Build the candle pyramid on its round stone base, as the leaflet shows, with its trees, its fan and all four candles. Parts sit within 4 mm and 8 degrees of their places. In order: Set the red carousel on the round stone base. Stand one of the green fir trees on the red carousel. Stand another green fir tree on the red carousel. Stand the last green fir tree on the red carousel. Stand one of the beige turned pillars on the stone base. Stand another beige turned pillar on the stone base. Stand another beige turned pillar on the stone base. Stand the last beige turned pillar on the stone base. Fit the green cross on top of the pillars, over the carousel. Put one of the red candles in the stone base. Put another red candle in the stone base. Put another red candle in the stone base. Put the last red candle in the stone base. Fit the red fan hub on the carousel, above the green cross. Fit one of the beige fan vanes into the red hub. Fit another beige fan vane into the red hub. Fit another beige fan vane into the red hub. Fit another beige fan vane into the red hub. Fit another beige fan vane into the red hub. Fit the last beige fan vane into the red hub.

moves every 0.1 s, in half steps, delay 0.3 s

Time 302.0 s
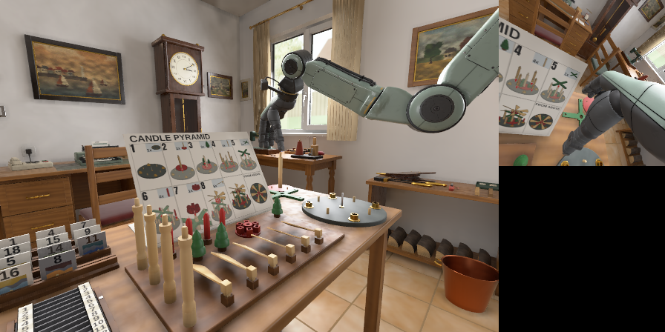C509 R519512447500600500464500593115t519487648i527625649m505626650r484626645e603489384

hold
Rm500498500
Ri497500500m500477498r500488501
Ri495500500m501448482r500451492
Ri493500499m502436455r502430465
Rm502455450r503442438
Rm502481466r503474446
Rm501496487
Rm500499493r500500492
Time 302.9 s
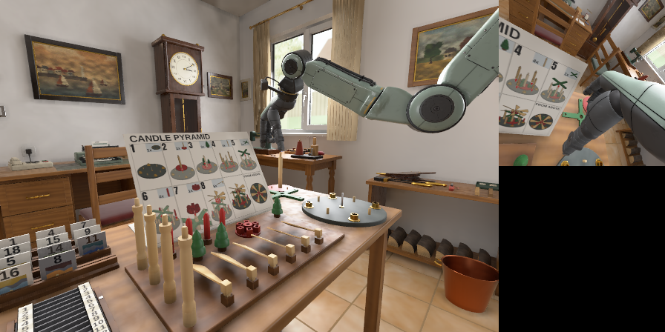C509 R518512447500600500464500593086t519487647i521622649m506562617r484561623e603489384

Ri500501500m500500494r500500498
R502500510t500503501i500497500
R507502525t500507501i500493500
R513506550t500510501i500491500
R519510574t500511500i500491500
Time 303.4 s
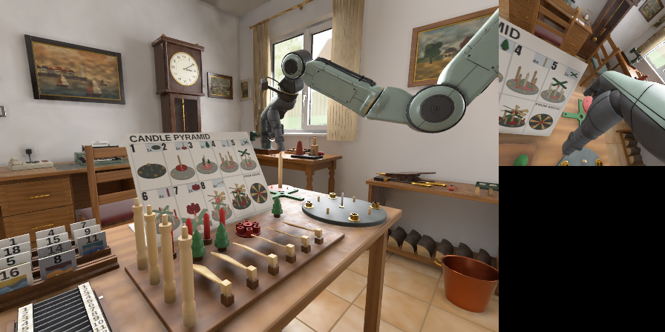C509 R519512448500600500464500593080t520488648i520620650m508553590r486548580e603489384

R522510587t500510500i500490500
R521510594t500510500i500490500
R523510593t500510500i500490500
R523510593t500511500i500490500
R523510593t500511500i500489500
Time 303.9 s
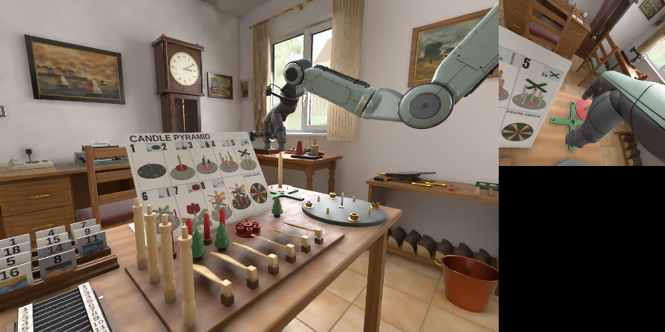C509 R524514468500600500464501593055t520504649i520604650m508553590r486548580e604486393

R523510593t500510500i500489500
R523512591t500510500i500495500
R522510589t500509500i500495500
R521508580t500502499i500494499m500500499r500500499
R516506566t501511498i502483497m500500497r500500497
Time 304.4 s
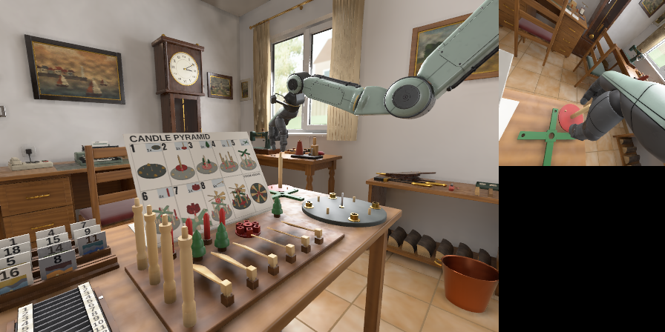C509 R530517491500600499464501593033t520519649i520589650m508552590r486548580e604480404

R510504545t500501500i499500500m500500501r501500500
R507502527t500503500i499500500m500500501r500500501
R502502514t499497501i498508501m500500502
hold
hold
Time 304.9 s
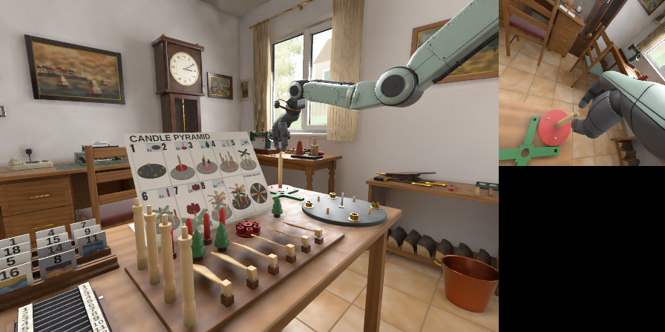C509 R535519509500600500464501593020t520528648i520582649m508552589r487548579e604471417

hold
hold
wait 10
R502516500t500503500i500499500
R502536500t500506500i500496500
R500550500
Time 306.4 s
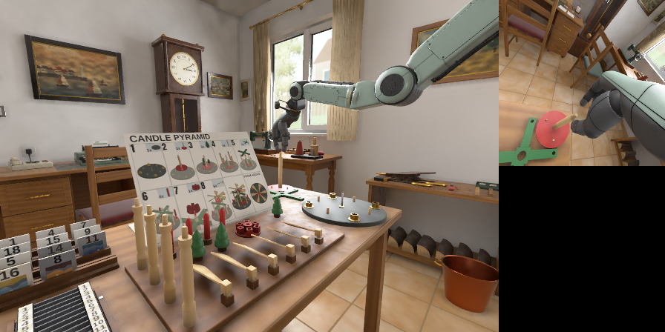C509 R534519510500600500464500593023t519526649i520585650m508552590r486548580e604471417

R500552500t500505500i501496500
R500542500t500504500i501496500
R500526500t500504500i500496500
R500510500t500504500i500496500
Rt500504500i500496500
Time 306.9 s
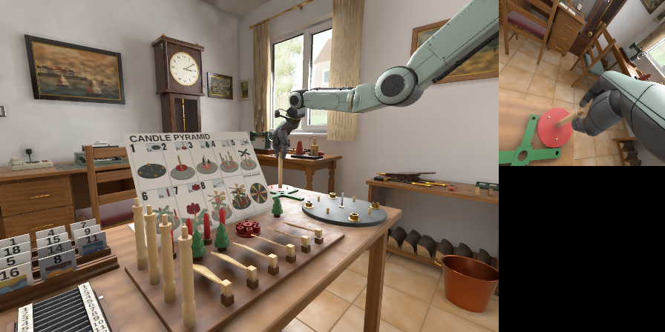C509 R535529510500600500464500593016t520532649i520582650m508552590r486548580e604471417

Rt500504500i501496500
Rt499504500i500496500
Rt499505500i500496500
Rt499500500i500496500
Rt501505499i501496499m500500499
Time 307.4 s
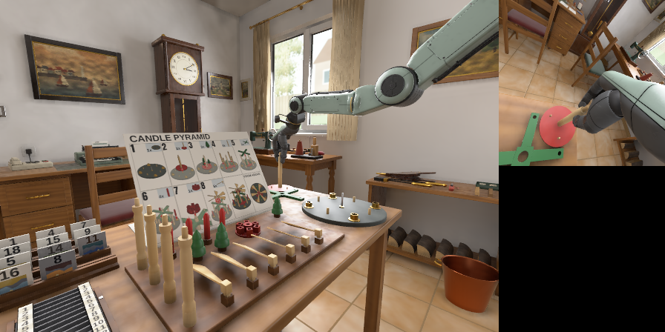C509 R535532510500600500464500593007t520538649i521576650m508552590r486548580e604471417

Rt502513496i502488496m500500497r500500497
Rt502522492i503481493m500499496r500500496
Rt502516494i502486495m500500496
R502496498t501509497i501492497m500500496r500500497
R502480498m500500496r500500497
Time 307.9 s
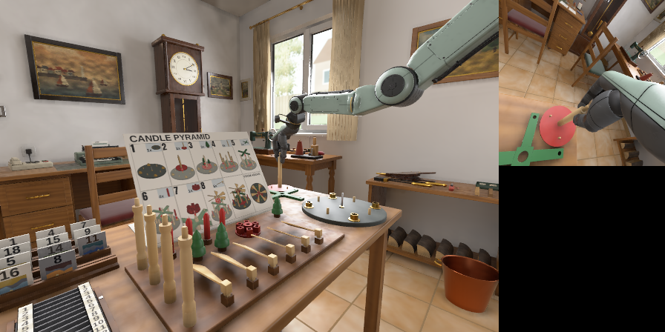C509 R535532510500600500464500593003t519540649i521573650m508552589r486548579e604471417

R503464495m500500496r500500497
R514464477i501492498m500500496r500501497
R526472455498502500500t502510497i502491497m500500496r500501497
R532476441t502513496i502488496m500500496r500501497
R537476434t502515495i502486495m500501497r500501497
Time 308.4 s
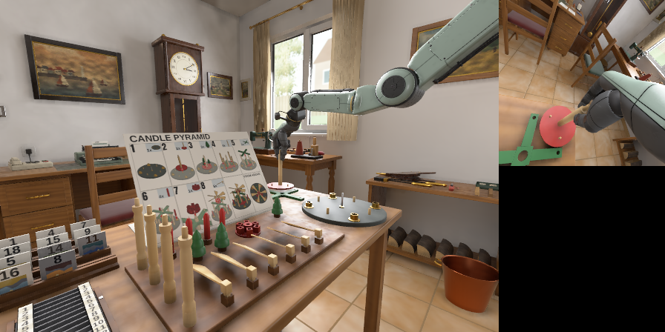C509 R535528509500600500464500593002t519541648i521573649m508552582r486548573e605472416

R542480427t502517495i502484495m500501498
R547482420500502498500t503519494i503482494m500501499r500501498
R549480414t503521493i503480493m500501499r500502499
R553478409498502498500
R555480409
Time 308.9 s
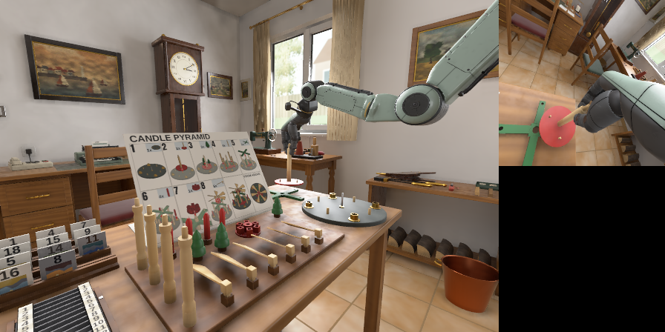C509 R544521493499600500465499594002t519541648i521573649m508553577r486550569e613486403

R553480409
R553480409498502498500
R553480409
R553480409
R553480409497502496500
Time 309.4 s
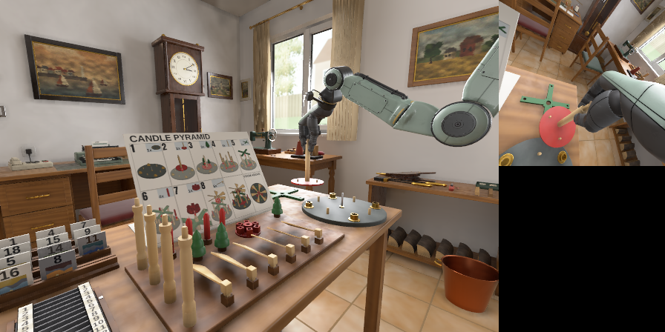C509 R558515469499600501467499594002t519542648i521573650m508554576r486552568e625498386

R553484409
R545496425
R533514445
R519524468498502498500
R506524487
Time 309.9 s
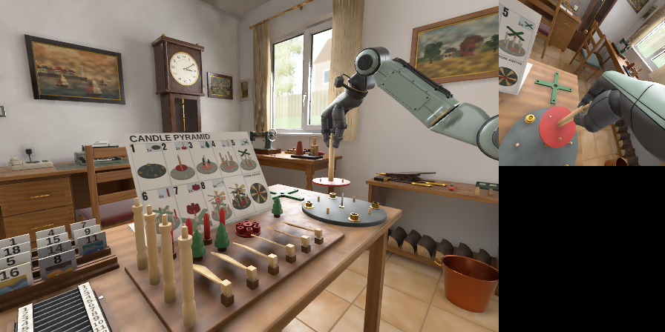C509 R573510442500600501468499595002t519542648i521573650m508554576r486552568e640505368

R500518498
hold
hold
hold
hold
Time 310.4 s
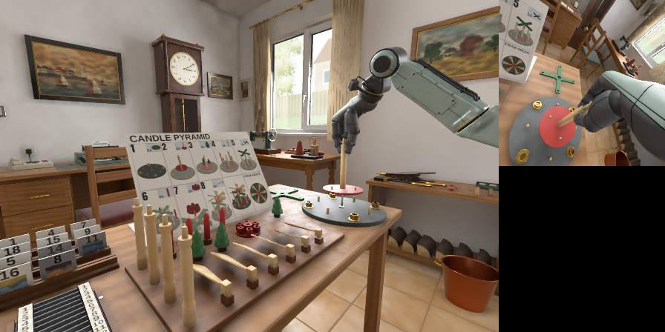C509 R576515436500600500469500595002t519542648i521573650m508554576r486552568e645506364

hold
R500500498500504500500
R502502498500506502500
R502502498502508502500
R504502497502508500500
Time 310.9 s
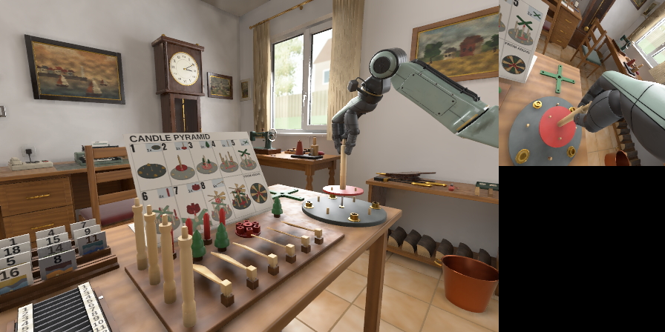C509 R576515436500600500469500595002t519542648i521573650m508554576r486552568e645506364

R502506498
R500508500500502500500
R500510500
R500510500
R500510500
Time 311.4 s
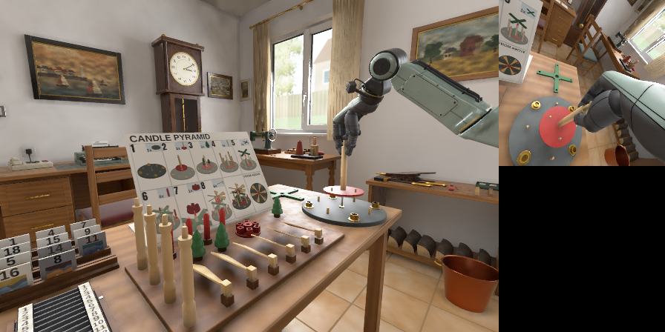C509 R577516435500600501475499597002t519542648i521573650m508554576r486552568e646506363

R500510500
R500510500
R500510500
R500510500
R500512500
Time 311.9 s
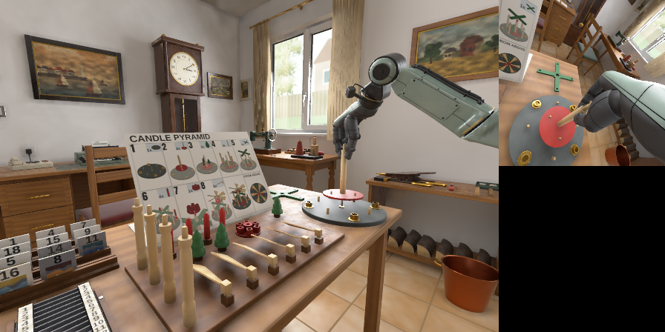C509 R577519435500600501475499597002t519542648i521573650m508554576r486552568e647506361

R502512500t504520493
R502510500
R500510500
R500510500
R500510500
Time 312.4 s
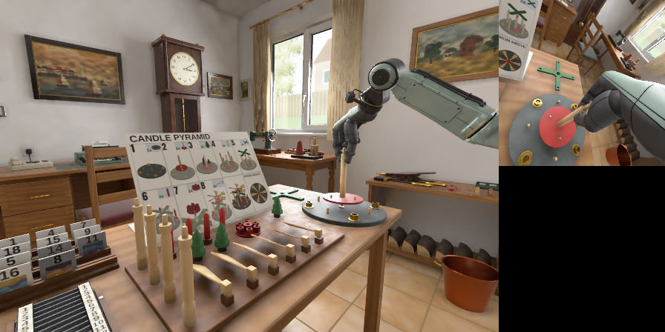C509 R577522435500600501475499597002t519542648i521573650m508554576r486552568e649506360

R500510500
R500510500
R500510500
R500510500
R500510500
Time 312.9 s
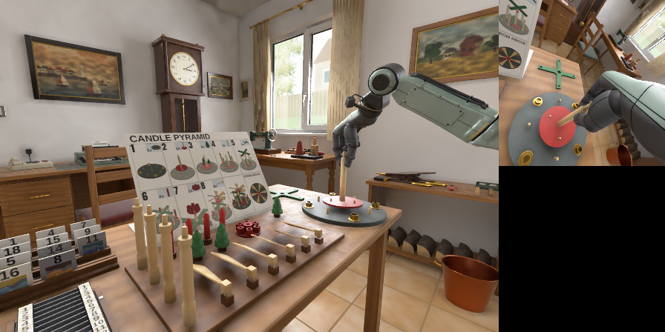C509 R577525435500600501475499597002t520542648i521573650m508554576r486552568e650506360

R500510500
R500508500
hold
hold
R500502500t503514495i503486495
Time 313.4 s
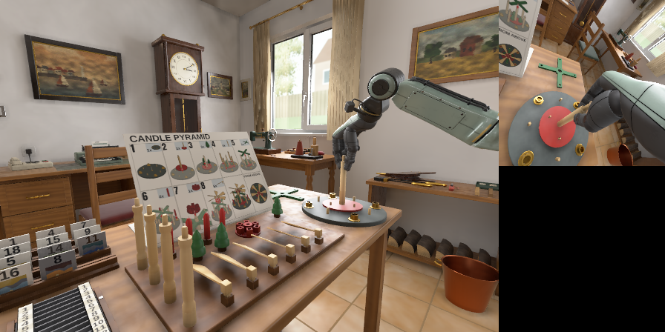C509 R577528435500600501475499597002t520542648i521573650m508554576r486552568e651506359

R500500500t501504499i501496499
Rt500499500i500501500
hold
hold
Rt500499500i500501500
Rt500497500i499503500
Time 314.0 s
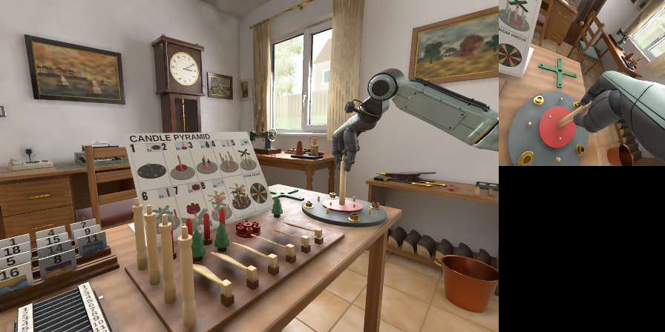C509 R577528435500600501475499597004t520541648i522574650m508554576r486552568e651506359

R500490500
R500474500t500492500i499506500m500500502r500498504
R500456500t500490500i499509500m500498508r500499506
R500444500t500488500i499511500m500499506r500499506
R485452495498504502500t500491500i499509500m500499508r500499506
R457478485497514507500i500504500m500500507r500498505
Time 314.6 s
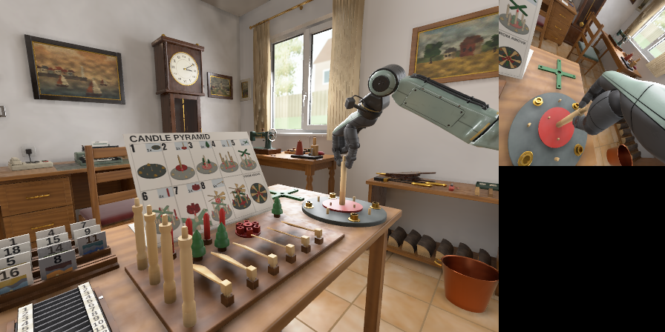C509 R577523435500600501475499597016t519532648i520582650m508553579r486551571e649506360

R433506478496522511500r500498504
R418532472497524515500
R413546469499526516500m500500501
R415550469499528516500r500500501
R415550469499526518500
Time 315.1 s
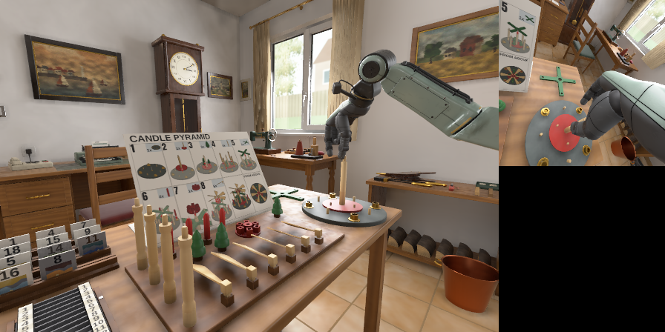C509 R566518432493600499487500599029t519523648i520590650m508552588r486548579e642505364

R413550469499526518500
R415548469501526516500
R415548469503526516500
R424544471503524516500
R435536475501520514500
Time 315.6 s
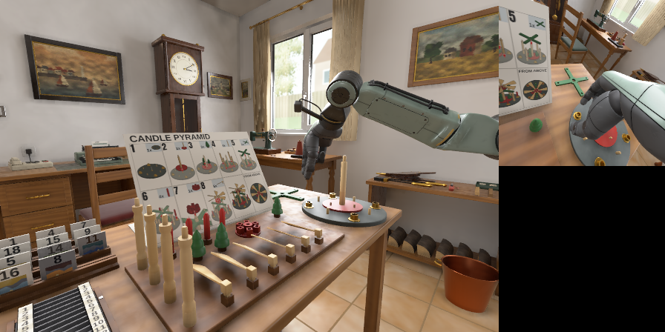C509 R538533423477597504515500599029t519523648i520590650m508552589r486548580e630503365

R454528482500514512500
R472518489501508508500
R485508495501504504500
hold
hold
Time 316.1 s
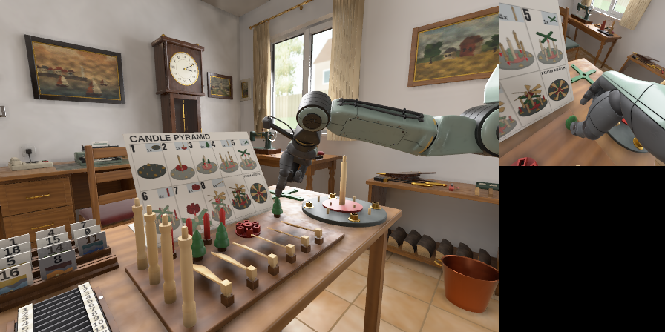C509 R523542417468594510531500595029t519523648i520590650m508552589r486548580e620500364

R500500500500500500500
R500500500
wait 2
R500516500t500503500i500497500
R500532500t500505500i500496500
R500544500i500496500
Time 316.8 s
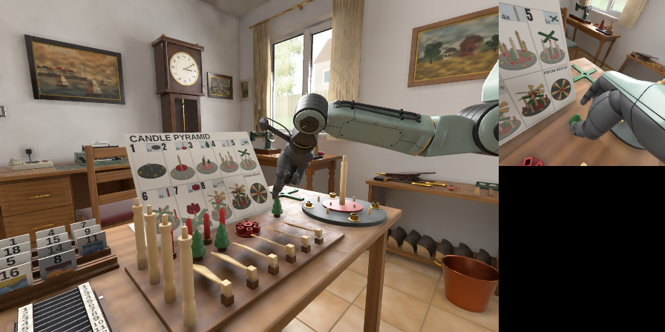C509 R521543417467594511532500595029t519523648i520590650m508552589r486548580e618500364

R500548500t500504500i500496500
R500538500t500503500i500496500
R500522500t500503500i500496500
R500510500t500503500i500496500
Rt500503500i501495500
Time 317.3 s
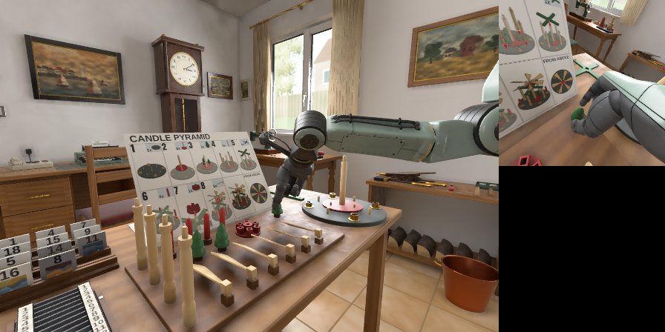C509 R521553417467594511532500595021t519528648i520585650m508552589r486548580e618500364

Rt500504500i501495500
Rt500504500i501495500
Rt500504500i500496500
Rt500499500i499500500
Rt500504499i500496499r500500499
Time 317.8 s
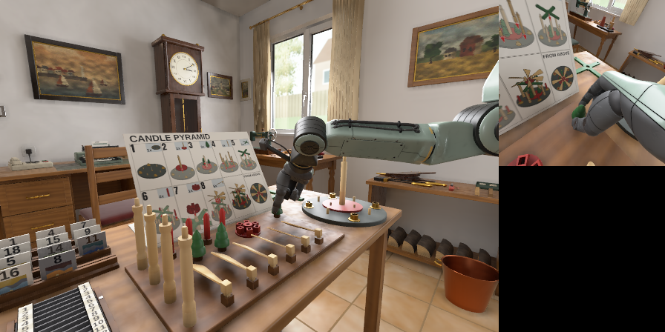C509 R521555417467594511532500595013t520533649i521578650m508552589r486548580e618500364

Rt500508498i501492498m500500496r500500496
Rt501511497i502489497
Rm500500496r500500496
R502496500t501511497i502489497m500500496r500500497
R502482500t501511498m500500496r500500497
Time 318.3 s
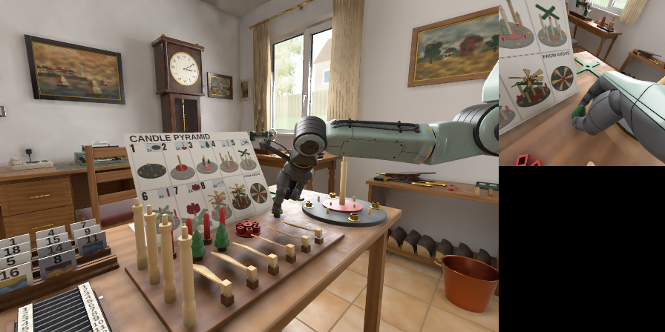C509 R521555417467594511532500595010t519535648i521576650m508552587r486548577e618500364

R502468500500502500500m500500496r500501497
R518458499500506500500m500500496r500501497
R538456499500510500500
R569468498500516500500m500500497r500501497
R593482497500520500500
